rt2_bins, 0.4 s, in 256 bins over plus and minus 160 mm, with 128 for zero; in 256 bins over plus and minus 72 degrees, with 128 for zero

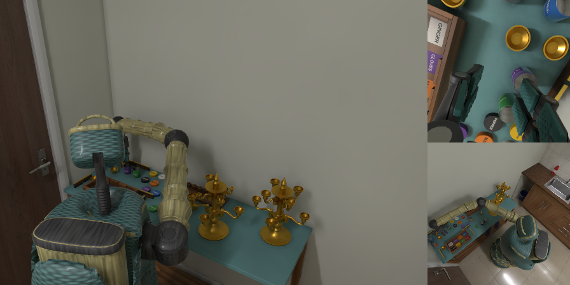R 832 252 113, -3 0 -100, 96 -28 -2, 54. Camera -870 -461 1174, 88 9 -46, 13 -99 4

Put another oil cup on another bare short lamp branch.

0 145 159 114 129 128 133 133
